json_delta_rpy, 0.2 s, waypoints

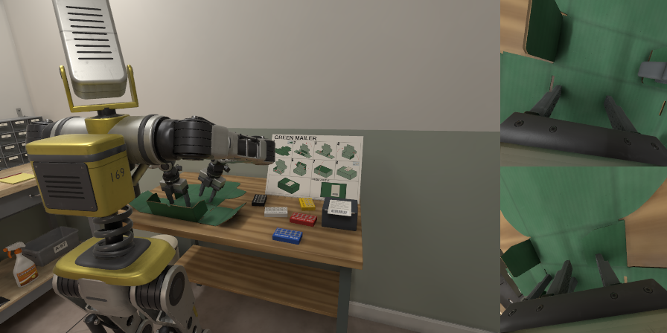R 494 -42 33, 7 41 -91, -17 -89 -42, 45. L 447 67 17, 22 -4 -98, -18 -98 0, 79. Base. Camera -550 -502 519, 93 22 -30, 22 -98 -5

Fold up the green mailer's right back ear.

{"right": {"position": {"x": 1.0, "y": -0.3, "z": -2.0}, "rotation": {"roll": -0.5, "pitch": 0.2, "yaw": 0.0}}, "left": {"position": {"x": -2.1, "y": 0.2, "z": -12.0}, "rotation": {"roll": 0.2, "pitch": 0.6, "yaw": -0.1}, "grip": 0.73}}
